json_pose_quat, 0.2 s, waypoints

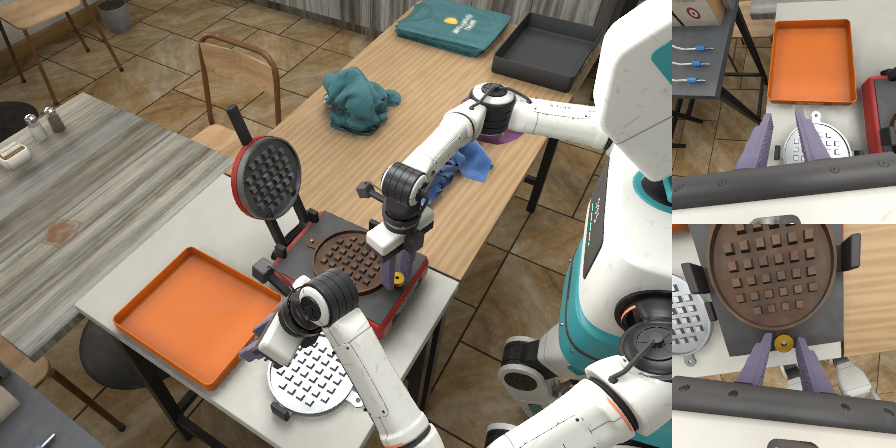R 452 59 900, 0 -1 -100, -48 -88 1, 38. L 620 331 982, 57 -1 -82, -2 -100 0, 36. Base. Camera 298 689 1770, 27 -61 -74, -93 -37 -4
{"right": {"position": [0.452, 0.059, 0.900], "rotation": [0.005, 0.969, -0.248, 0.003], "gripper": 0.038}, "left": {"position": [0.620, 0.331, 0.982], "rotation": [0.003, 0.954, -0.010, 0.299], "gripper": 0.036}, "base": [0.000, 0.000, 0.000]}

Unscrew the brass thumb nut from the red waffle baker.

{"right": {"position": [0.452, 0.058, 0.900], "rotation": [0.001, 0.888, -0.459, 0.000]}}
